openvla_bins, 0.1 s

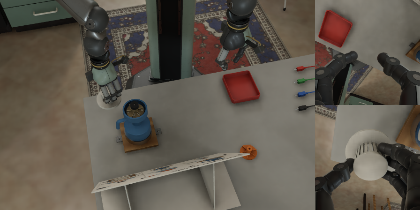R -177 -47 1304, 3 59 81, 58 65 -50, 43, tips 0 -26 143, 23 24 145, 0 34 147, -23 24 145. L 227 -132 1149, 4 59 80, -79 51 -34, 30, tips 0 25 145, 23 -102 130, 0 -23 147, -23 -102 129. Base. Camera 1135, -3 -59 -81

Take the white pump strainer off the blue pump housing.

126 134 141 128 130 131 56 128 128 128 128 128 128 128 128 128 128 128 128 128 128 128 128 128 128 62 128 128 128 128 128 128 128 128 128 128 128 128 128 128 128
